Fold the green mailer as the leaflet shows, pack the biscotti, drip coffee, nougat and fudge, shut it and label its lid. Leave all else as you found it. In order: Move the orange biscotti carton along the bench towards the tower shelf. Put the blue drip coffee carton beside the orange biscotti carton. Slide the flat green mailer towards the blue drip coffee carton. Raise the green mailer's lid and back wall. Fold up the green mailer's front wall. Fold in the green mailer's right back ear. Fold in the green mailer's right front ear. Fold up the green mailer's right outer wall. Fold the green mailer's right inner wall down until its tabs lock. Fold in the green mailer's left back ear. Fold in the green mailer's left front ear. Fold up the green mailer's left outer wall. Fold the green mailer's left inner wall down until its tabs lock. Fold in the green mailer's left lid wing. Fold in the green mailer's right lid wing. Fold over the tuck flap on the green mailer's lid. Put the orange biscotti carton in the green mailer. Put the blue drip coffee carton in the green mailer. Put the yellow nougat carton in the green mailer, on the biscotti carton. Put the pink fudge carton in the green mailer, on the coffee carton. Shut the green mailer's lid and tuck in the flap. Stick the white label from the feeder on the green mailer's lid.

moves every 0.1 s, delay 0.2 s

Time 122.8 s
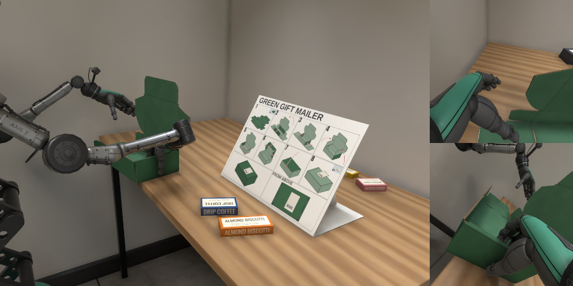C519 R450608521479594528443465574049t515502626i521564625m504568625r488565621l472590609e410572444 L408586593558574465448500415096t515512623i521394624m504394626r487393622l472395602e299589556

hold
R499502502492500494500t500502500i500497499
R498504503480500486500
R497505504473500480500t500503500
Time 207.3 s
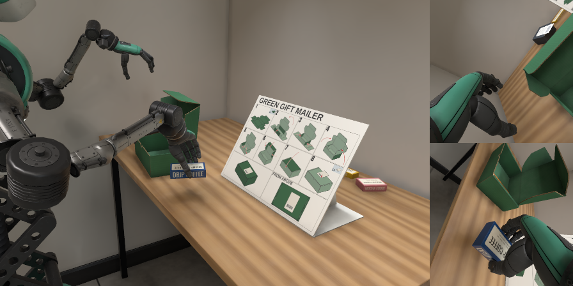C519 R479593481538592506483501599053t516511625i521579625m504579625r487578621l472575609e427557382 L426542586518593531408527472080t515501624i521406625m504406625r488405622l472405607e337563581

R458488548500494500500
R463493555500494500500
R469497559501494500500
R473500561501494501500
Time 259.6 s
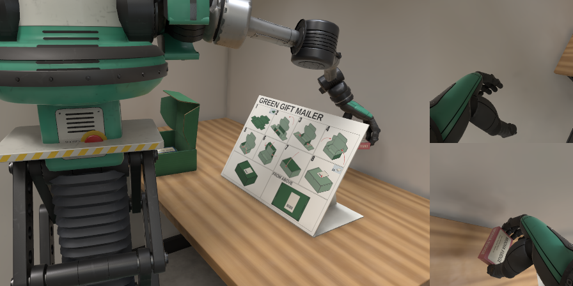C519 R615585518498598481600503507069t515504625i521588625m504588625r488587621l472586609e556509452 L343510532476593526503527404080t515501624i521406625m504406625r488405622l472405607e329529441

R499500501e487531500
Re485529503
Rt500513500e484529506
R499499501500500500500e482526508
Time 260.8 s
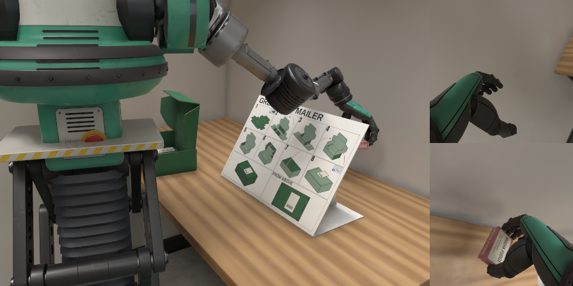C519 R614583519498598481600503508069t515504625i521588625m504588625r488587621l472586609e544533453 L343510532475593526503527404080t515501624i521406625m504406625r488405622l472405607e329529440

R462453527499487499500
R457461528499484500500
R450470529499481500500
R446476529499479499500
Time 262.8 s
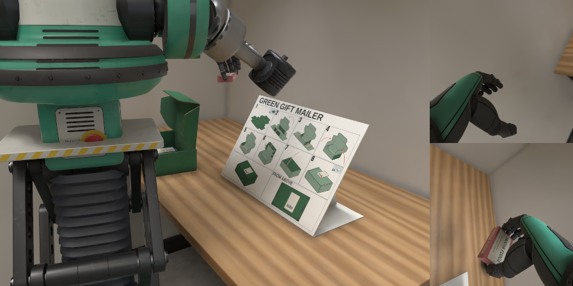C519 R506538560529596495516501599069t516504625i521588625m504588625r487587621l472586609e536527477 L343510532475593526503527404080t515501624i521406625m504406625r488405622l472405607e329529440

R434499494499481499500t499513500
R435499494499481499500
R435500494499482499500
R436502494499482500500
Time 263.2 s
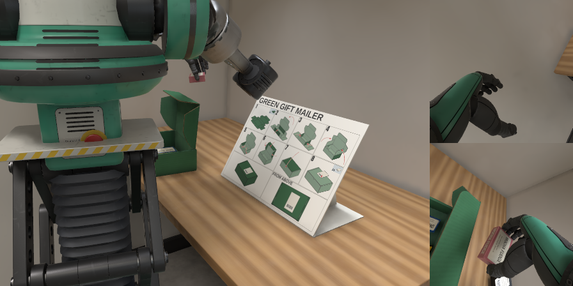C519 R480538558531595501490502599069t516504625i521588625m504588625r487587621l472586609e525531485 L343510532475593526503527404080t515501624i521406625m504406625r488405622l472405607e329529440

R438509492500485500500e469505514
R440517490500488500500e470507510
R444527487500493500500
R450534486500496500500
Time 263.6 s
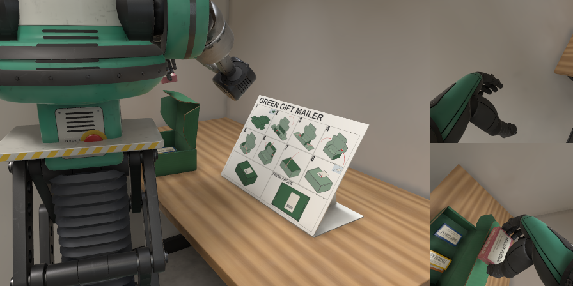C519 R454540555532594508466503594069t516504625i521588625m504588625r487587621l472586609e512533492 L342510532475593526503527404080t515501624i521406625m504406625r488405622l472405607e329529440

R459544487t498513499m501496499r501497500
R470552491
R488557500
R506560508
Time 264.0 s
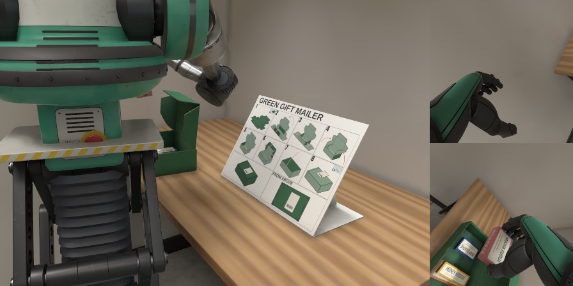C519 R433553550532594510459504591069t515504625i521588625m504588625r487587621l472586609e500538492 L342510532475593526503527404080t515501624i521406625m504406625r488405622l472405607e329529441

R519559513
R525555515
R528543515
R530533515e520498492
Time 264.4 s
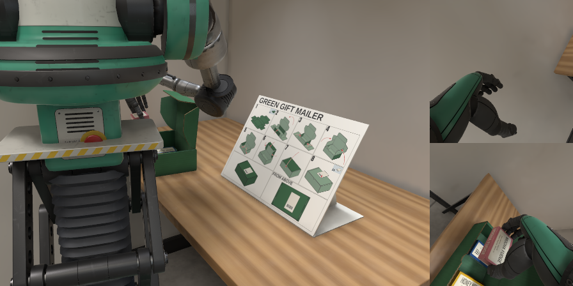C519 R432577551532594510459504591069t515504624i521588625m505588625r488587621l472586609e502544486 L342510532476593526503527404080t515501624i521406625m504406625r488405622l472405607e329529441

R526530511500500501500t500513500m500496500r500498500
R520532508500500502500
R511532503
R505528502500501502500
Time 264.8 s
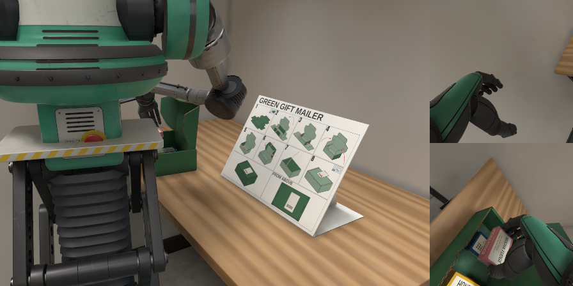C519 R442593557531594510459504591069t515504624i521588625m505588625r488587621l472586609e508544482 L342510532476593526503527404080t515501624i521406625m504406625r488405622l472405607e329529440

R501523500
R501518500500500502500
R500509500
hold
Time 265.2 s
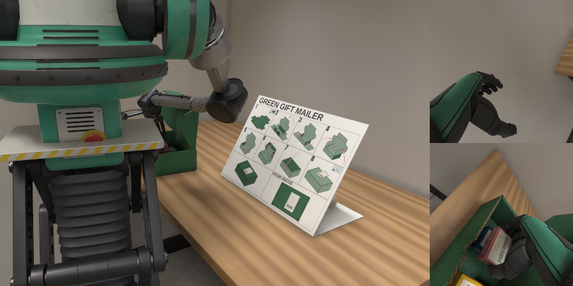C519 R445604559529595509460504591069t515504624i521588625m504588625r488587621l472586609e508546480 L343510532475593526503527404080t515501624i521406625m504406625r488405622l472405607e329529440

hold
hold
Rt501510501i500495501m500497500
Rt500503500i500498500m500499500r500499500
Rt500499500i500501500m500501500r500501500
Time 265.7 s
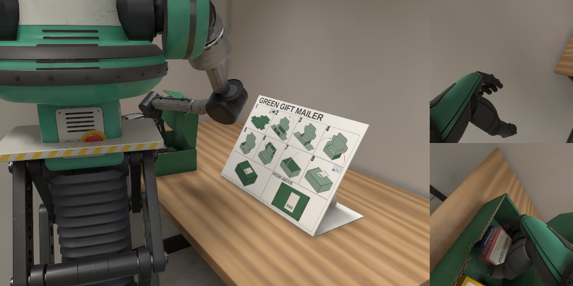C519 R445607559528596509459503591070t515503624i521588626m504588625r487587621l472586609e508547479 L342510532475593526503527404080t515501624i521406625m504406625r488405622l472405607e329529440

Rt500499500i500501500m500502500r500502500l500502500
Rt500499500i500502500m500502500r500502500l500503500
Rt500498500i500502500m500502500r500503500l501500500
R500500500t500495500i500506500m500505500r500507500l501504499
Rt500494500i500507500m500507500r500508500l500508497
Rt500496500i500505500
Rl499506497
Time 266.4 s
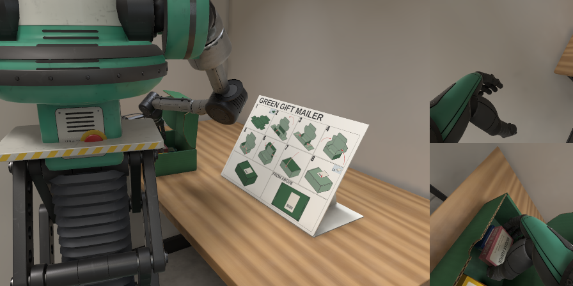C519 R445607559528596509459503591078t515499624i521592626m504592625r487592621l473588609e508547479 L342510532475593526503527404080t515501624i521406625m504406625r488405622l472405607e329529440

hold
Rt501501500
R500498500l500501500
R500491500500500498500
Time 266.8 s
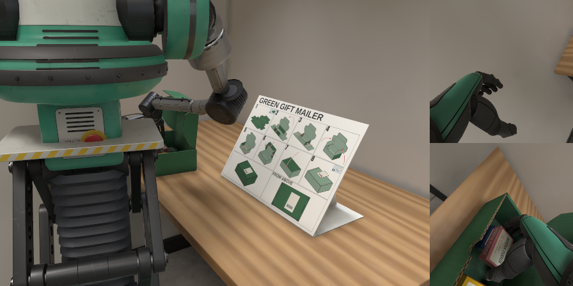C519 R445607559528596509459503591087t514495624i521598626m504597625r487597621l472597606e508547479 L343510532475593526503527404080t515501624i521406625m504406625r488405622l472405607e329529440

R499481499501500497500
R495468498503500497500
R489460495504500498500
R477458490503500499500
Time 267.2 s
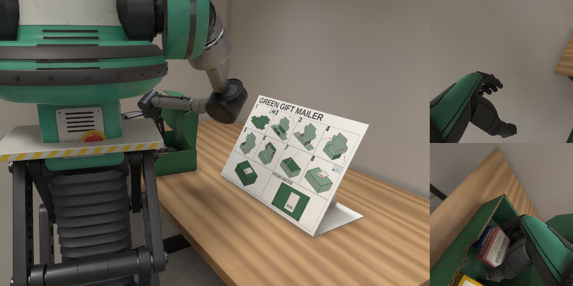C519 R445604558530595510459504591086t515496624i521598626m504597625r487597621l472598606e508546480 L343510532475593526503527404080t515501624i521406625m504406625r488405622l472405607e329529440

R467461485502499500500e486498510
R465459484502496503500
R471454485504492505500
R482447487505488508500
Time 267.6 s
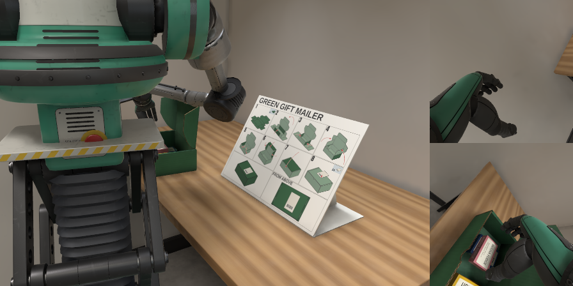C519 R437588555531594514459500591086t515496624i521597626m504597625r487598621l472598606e506545482 L343510532475593526503527404080t515501624i521406625m504406625r488405622l472405607e329529440

R492443489507485510500
R500442492507484511500
R506443495506485511500e531482501
R517448504504489508500
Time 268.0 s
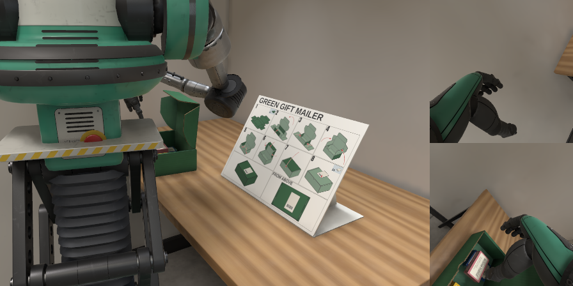C519 R428567549518595525446488584086t515496624i521597626m504597625r487598621l472598606e509543484 L342510532476593526503527404080t515501624i521406625m504406625r488405622l472405607e329529440

R529453512502494504500
R539459518501497502500
R540464519
R528478512
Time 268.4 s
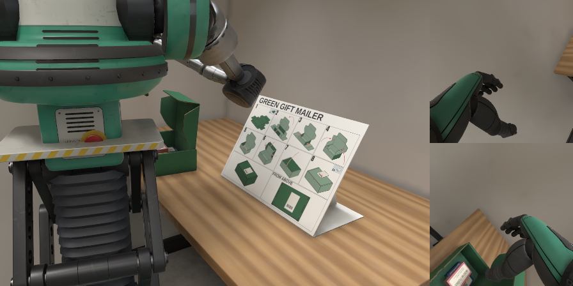C519 R434546550503594533436477573086t515496624i521597626m504597625r487598621l472598606e521535484 L342510532476593526503527404080t515501624i521406625m504406625r488405622l472405607e329529440

R511491505
hold
hold
hold
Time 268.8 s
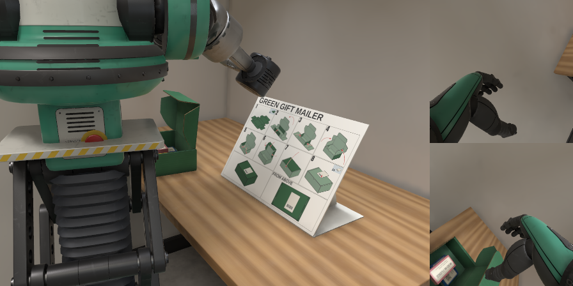C519 R445536556502594534435475572086t515496624i521597626m504597625r487598621l472598606e529529484 L343510532475593526503527404080t515501624i521406625m504406625r488405622l472405607e329529440

hold
R501500500
R501501500
R501501500
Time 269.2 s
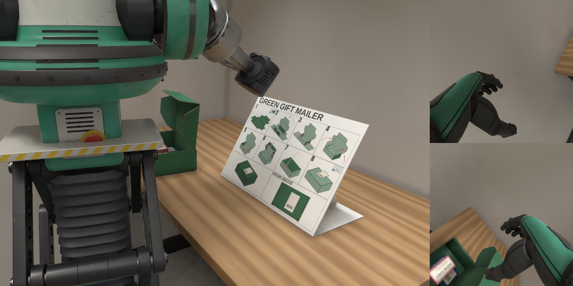C519 R445536556502594534435476572086t515496624i521597626m504597625r487598621l472598606e528529484 L342510532476593526503527404080t515501624i521406625m504406625r488405622l472405607e329529440

hold
hold
hold
B500501498
B501504493
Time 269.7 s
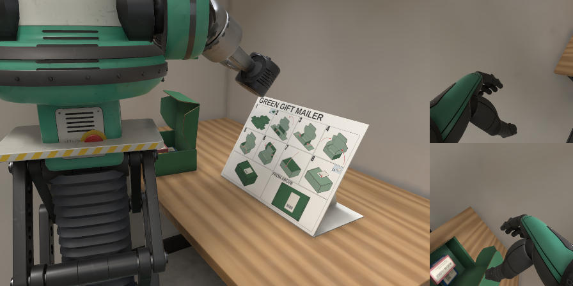C519 R445536556502594534435476572086t515496624i521597626m504597625r487598621l472598606e529529484 L342510532476593526503527404080t515501624i521406625m504406625r488405622l472405607e329529440

B502509485
B503515476
B503520468
B505524460
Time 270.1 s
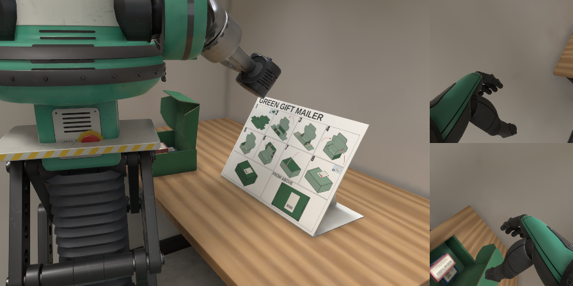C519 R447536555503594534437475574086t515496624i521597626m504597625r487598621l472598606e528529482 L344509534476593527500527404080t515501624i521406625m504406625r488405622l472405607e328529442

B506529453
B507533445
B508537439
B509540433
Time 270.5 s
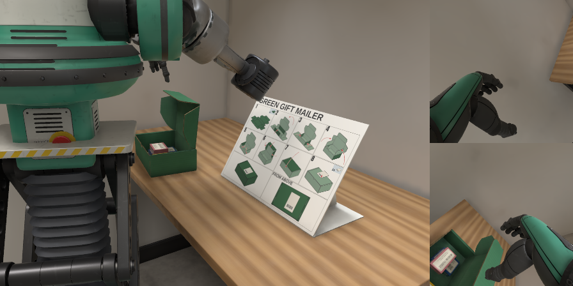C519 R452536552507594533446475581086t515496624i521597626m504597625r487598621l472598606e525529471 L347509543479593529489527405080t515501624i521406625m504406625r488405622l472405607e322529453

B510543428
B511546423
B512549419
B512551415
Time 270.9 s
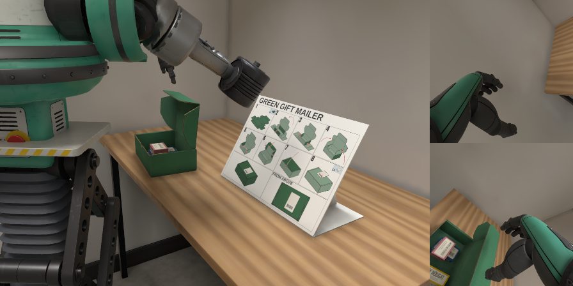C519 R461536545513594531463475589086t515496624i521597626m504597625r487598621l472598606e517529452 L356509557485593533471527408080t515501624i521406625m504406625r488405622l472405607e314529472

B513552413
B514553412
B514553411
B513553410
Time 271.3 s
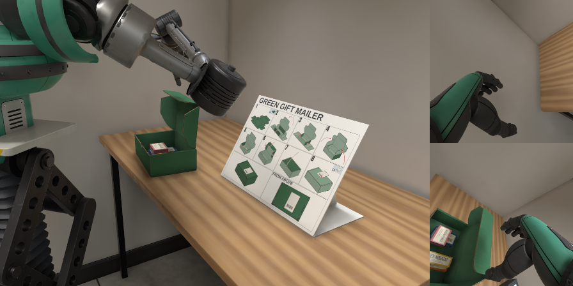C519 R469536535520594527485475596086t515496624i521597626m504597625r487598621l472598606e502529432 L370509571494593535450527418080t515501624i521406625m504406625r488405622l472405607e309529499

B513552411
B513552414
B512550416
B511549419
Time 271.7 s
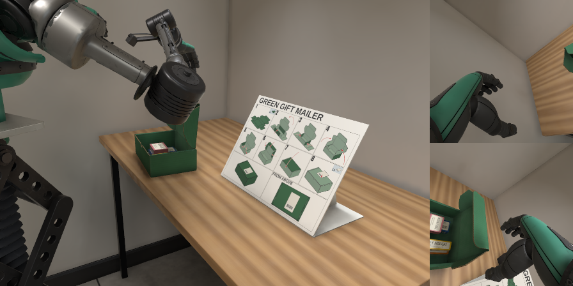C519 R476536523526594521509476596086t515496624i521597626m504597625r487598621l472598606e481529414 L389510582503593536431527433080t515501624i521406625m504406625r488405622l472405607e311529528

B511546423
B510544428
B509540433
B508536439
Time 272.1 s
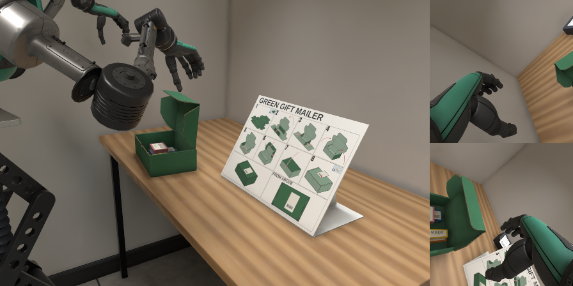C519 R478536511531594515531475592086t515496624i521597626m504597625r487598621l472598606e459529404 L406510588511593534418527451080t515501624i521406625m504406625r488405622l472405607e320529553

B508532446
B506529453
B505524460
B503519468
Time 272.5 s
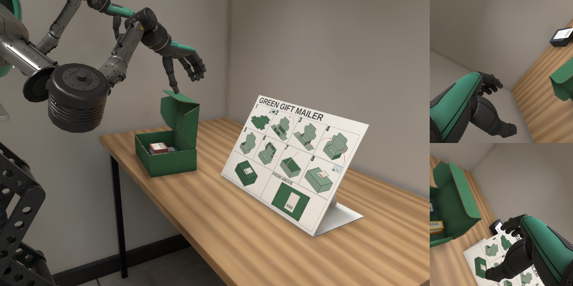C519 R478536502533594509546476585086t515496624i521597626m504597625r487598621l472598606e441529399 L421510590516593532410527465080t515501624i521406625m504406625r488405622l472405607e330529570

B503514476
B501510484
hold
hold
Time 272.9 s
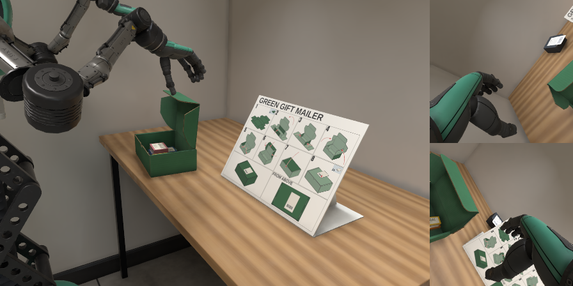C519 R478536497533594507553476581086t515496624i521597626m504597625r487598621l472598606e430529398 L428510590519593530408527473080t515501624i521406625m504406625r488405622l472405607e336529579

hold
hold
hold
hold
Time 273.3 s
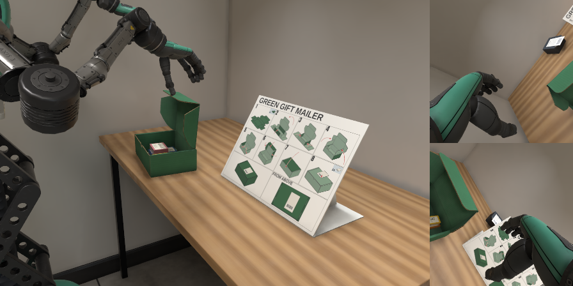C519 R478536496533594506554476581086t515496624i521597626m504597625r487598621l472598606e429529398 L429510589519593530408527473080t515501624i521406625m504406625r488405622l472405607e337529580

hold
R500503500e500505501 L500503500e500504500
R500510500e500512501 L500510500e501511500
R500519500e500522502 L501519500e502519501
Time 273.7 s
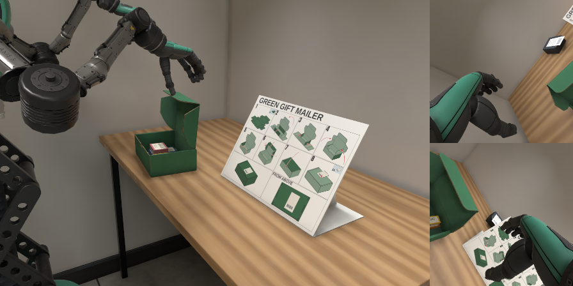C519 R478536496533594506553476581086t515496624i521597626m504597625r487598621l472598606e429529398 L429510590519593530408527473080t515501624i521406625m504406625r488405622l472405607e337529580

R500525500e500527501 L501525500e502525501
R500529500e500529501 L501529500e500528501
R500528500e500527501 L500528500e501527501
R500524500500500500500e502526501 L500524500e502525502
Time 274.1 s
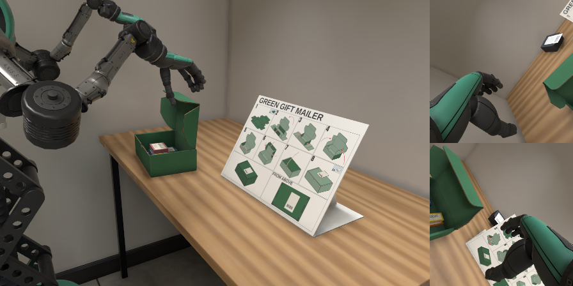C519 R478545496533594506554476581086t515496624i521597626m504597625r487598621l472598606e429536398 L429518590519593530408527473080t515501624i521406625m504406625r488405622l472405607e337536580

R500521500e503525502 L499521500e504524503
R500521500e503525502 L500522500500500501500e504524503
R500521500e503525501 L500521500e504524503
R500522500e502525501 L500522500e503525503
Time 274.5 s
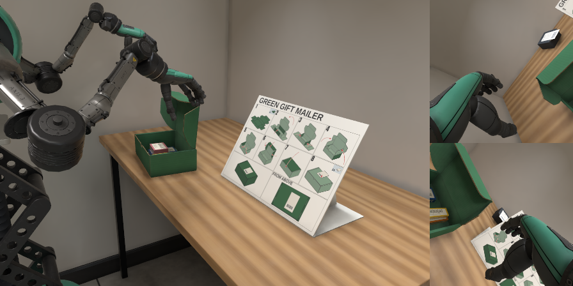C519 R478554496533594506554476581086t515496624i521597626m504597625r487598621l472598606e429547398 L429528590519593530408527473080t515501624i521406625m504406625r488405622l472405607e338547581

R500522500e503525501 L500521500e503525503
R500521500e503525501 L499521500e503524503
R500518500e504524501 L499518500e505523504
R499512499e506523502 L499513499500500499500e508521505
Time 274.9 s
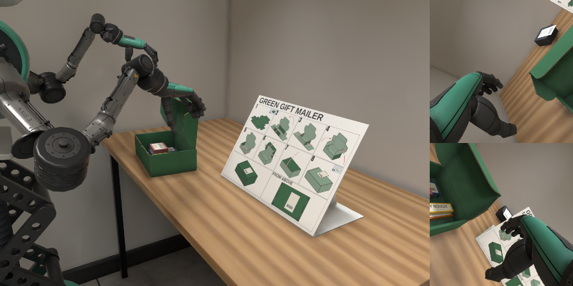C519 R478563497533594506554476581086t515496624i521597626m504597625r487598621l472598606e430557398 L429537590518594530407527474080t515501624i521406625m504406625r488405622l472405607e339557582

Re504515502
L499500500
hold
hold
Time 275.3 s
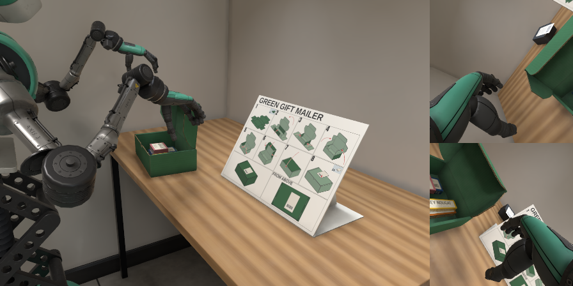C519 R478569496533594506554476581086t515496624i521597626m504597625r487598621l472598606e432566399 L429542590519593530408527473080t515501624i521406625m504406625r488405622l472405607e341565584

hold
L501501500
R503498505501499501500t500506500i500497500m500496500r500495500 L505502500499503500500t500496500i500504500m500504500r500504500l500503501
R508489518504495502500t500507500i500496500m500495500r500494500l500496502 L518504502496512499500t500493501m500502500
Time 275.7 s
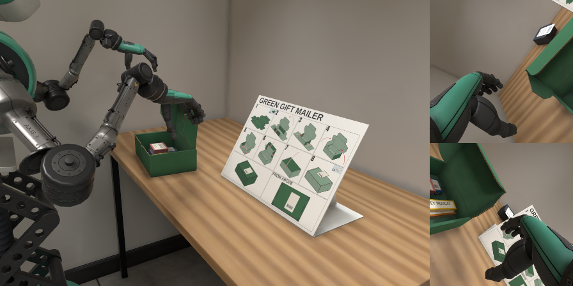C519 R478568496533594506554476581086t515496624i521597626m504597625r487598621l472598606e432566399 L429542590519593530408528474080t515501624i521406625m504406625r488405622l472405607e341564584

R513480532507491504500i500496500m500495500r500494500l500495502 L530507504493520497500t500499500i500501500m500501500r500501500l500499500
R517477539508489505500i500496500m500496500l500499501 L537509506491524496500t500495500i500503500m500501500r500501500l500500501
R518476540508489505500t500503500i501500500m500499500l501498501 L539510506491525497500t501485500i499508501m500505500
R518476539509489505500t499500500i500498500m500499500 L539509505492526497500t500501500i500501500m500501500
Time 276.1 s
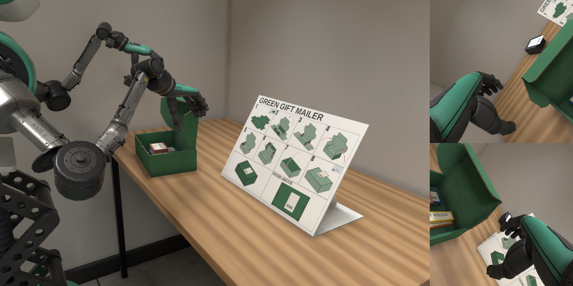C519 R481563505528595515548473583074t516503624i521593626m504592625r487591621l472594607e435566405 L437544590526594520405529489073t515497625i521409625m504408625r488408622l472406607e343565583

R517475538509489505500 L539508505492526496500t500505500m500501500
R517476538509489505500t500499500 L539508505491525496500m500499500
R515478534508491504500 L534507505492522496500i500498500
R509488521505495502500 L521504502495514497500
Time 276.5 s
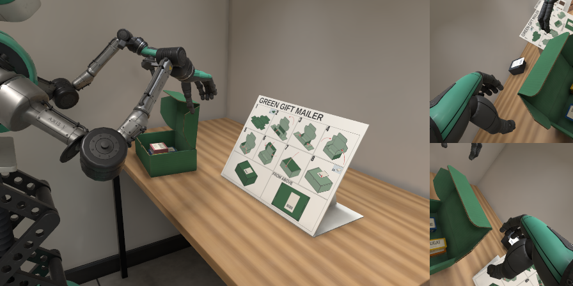C519 R488553521518594529537467587072t515504624i521591626m504591625r487591621l473593608e441564421 L453547592533594498408533520069t515495625i521411626m504410625r488409622l473409609e351562581

hold
L500499499
hold
Rt500503500m500499500r500498500l500499500 Lm500501500r500501500l500501500
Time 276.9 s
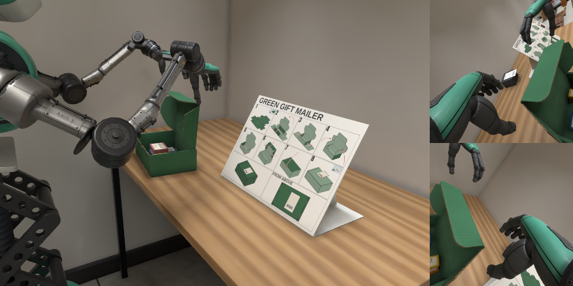C519 R491549529513593535532463587072t515504624i521591626m504591625r487591621l473593608e444560430 L461549592535593486413537533072t515497625i521410626m504410625r488409622l473409609e360557580

R500513500t500506500i500496500m500495500r500494500l500496501 L500513500t500497500i500504500m500505500r500505500l500504501
R499529499l500496501 L500530500
R498542498i500496500m500495500l500496501 L499543500t500497500i500504500m500504500r500505500
R498544498501500500500i500501500m499500500 L498545499501500500500t500497500i500503500
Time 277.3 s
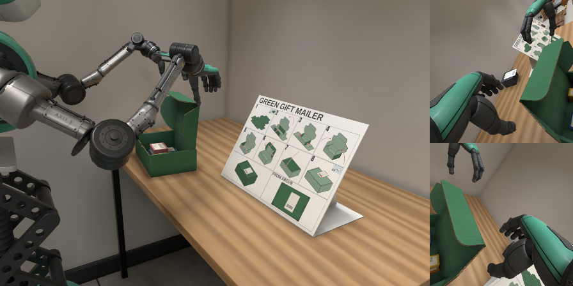C519 R491550529514593535532462587069t515506624i521590626m504589625r487588621l473591608e444561430 L460550592535593486413537532070t515496625i521411626m504411625r488410622l473413610e359557579

R491535501502500500500t500507500i500497500m500498500 L496536493501500499500t500497500
R483523505503500499500t500500501m500499500 L494525484500500497500t500496500i500502500m500502500
R476511508503500499500t500499500i500498500 L492513476499500496500t500501500i500500499m500501500l499496499
R474506510503500499500i500499500 L490506473498500497500t500498500i500501500m500501500r500502500l499498499
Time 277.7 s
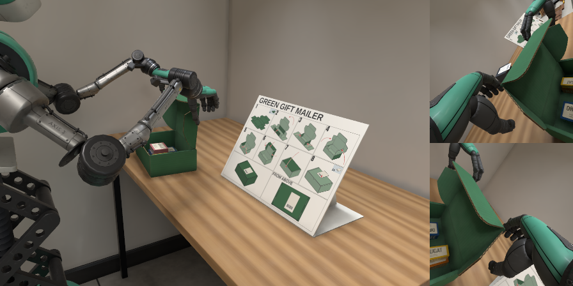C519 R488567529513592537533461586058t515512624i521586626m504585625r487585621l473587609e438569425 L459568591536593487413538532061t515492625i521415626m504415625r488415622l474417611e354566576

R474503511504500499500 L490502472498500497500t500500499i500499500m500499500r499500500l499497499
R474503511504500498500 L491503473498501496500t500499500r500499500
R475504511505500498500i501500500 L492505474498501495500r500499500
R477506510506500498500 L492506476497500494500t501498500
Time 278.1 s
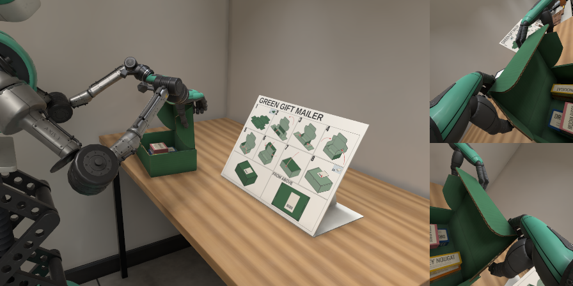C519 R480570532515590540532457584061t514509624i520585626m504585625r487585621l473587609e434574424 L456571581540591486415542531060t515491625i521416625m504416625r488416622l473417611e348574573

R478509506507500497500 L489508480497500493500i500501500
R479511500508500497500t503502501 L486510485496500492500t503497500
R481513497507500497500t504503501i500499500 L485513489497501493500
R484515497505500498500t504504501 L486514490498500495500t504496500
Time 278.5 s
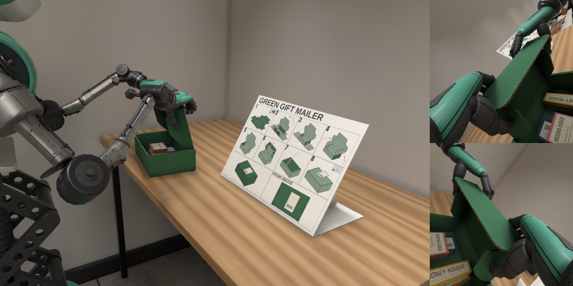C519 R470572535519585549530448580063t513507624i521585626m504585625r487585621l473587609e428579422 L452573571548586483420551530063t512493624i521415625m504416625r487415622l473417611e341581568

R486516498m500499500r500497500l500497500 L489516492499500497500t505495501e484512487
R488517498t502509500i500496500m500498500r500495500l500495500 L491517493e487510488
R491519496i500495500 L492518496
R494520494t501507500i500493500 L492519499t504495500
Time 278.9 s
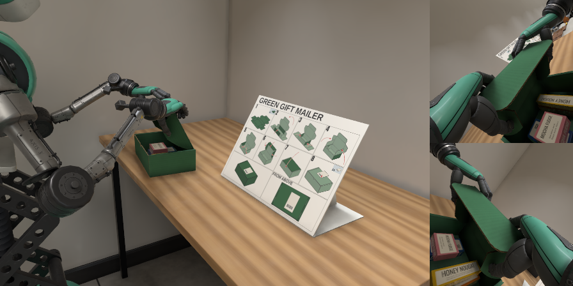C519 R464576533520581555528441576064t513507624i521587625m504584625r487583621l473585609e421583415 L447578568555581480424558529063t514492624i521413625m504416625r487415622l473417611e333587563

R498521491i501493500 L492520504t501496500i500503501m500501500r500503500l499496498
R501519488t501506500i501491500m500497500r500497500l500498500 L492518508t499494500i500505501m500502500r500505500l499501498
R503518485t500504500l500497500 L492516512t497492500i500506500m500503500
R503517484t500502500i500494500 L491515512t498494500i500504500m500502500
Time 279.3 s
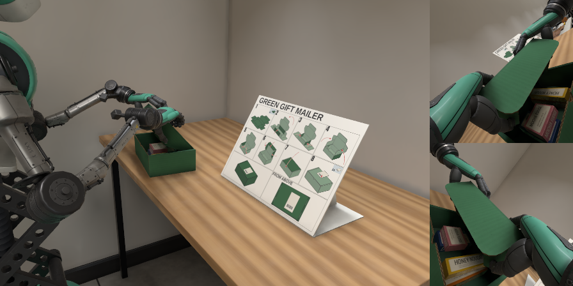C519 R461583530520581555529442576057t514512624i521587625m504583625r487580621l473582609e418584411 L443585569554581480424558529060t517490624i521413626m504416625r488417622l473417611e328589560

R503513488t499499500 L493511509i500503500m500502500r500503500l500502499
Ri500496500m500501500 L497506504t501499500i500503500m500503500r500504500l500503500
R501503498t500499500 Ll500503500
Rt501499500i500497500 Lt501500500l500502500
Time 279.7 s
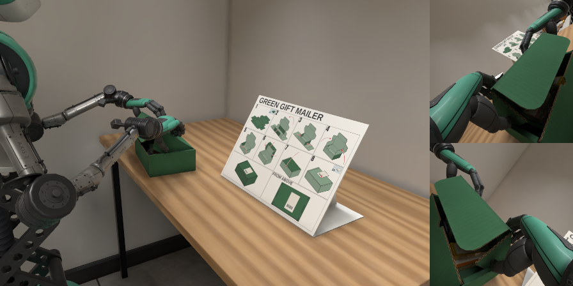C519 R462589526520581554529442576054t513513624i522585625m504580625r487577621l473579609e416583405 L440590573554582480424558529052t514485625i521416626m504419626r488421622l473419609e324589559

Rt501499500 Lr500502500l500502500
Rt501499500
R500500500
R502491500493506504500i500499500
R505477499484514509500t499500500i500501500 Lt501500500
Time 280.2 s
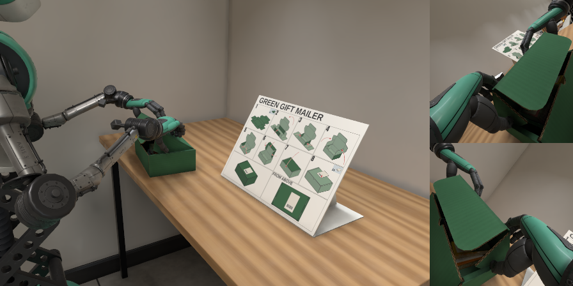C519 R462589525520582554529442576056t513512624i522585625m504581625r487577621l473579609e416583405 L440590573554582480424558529052t514486625i521417626m504421626r488424622l473423609e324589559

R505466498479520512500t500499500m500501500r500501500l500501500
R500465497478522512500t500493500i500507500m500507500r500511500l500511500
R487472497480522512500t501488500i500511500m500513500r500517500l500516498
R473479497483520511500t501486500i499512500m500514500r500516500l500515496
